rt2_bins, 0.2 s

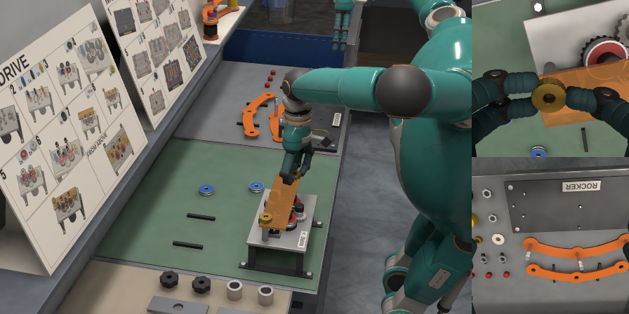R 321 -296 253, 0 0 -100, -1 100 0, 126, tips 0 -75 146, 12 74 147, -12 74 147. L 363 302 128, 0 -1 -100, 26 97 -1, 18, tips 0 19 129, 12 -17 130, -12 -16 130. Base. Camera 215 1522 919, 20 -83 -52, -97 -23 0

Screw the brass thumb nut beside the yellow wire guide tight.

0 128 128 128 128 128 128 0 128 128 128 128 128 128 128 128 128 128 128 128 128 128 43 247 128 127 128 128 128 128 128 128 128 128 128 128
